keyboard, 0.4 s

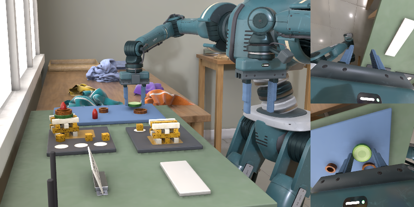R -81 341 1678, 1 100 -1, 98 0 21, 55. L 252 224 1034, 0 100 0, -98 0 -21, 50. Base. Camera 382, 0 20 98, 100 0 0

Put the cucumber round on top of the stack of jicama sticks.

R> d17 r31 s66 x2
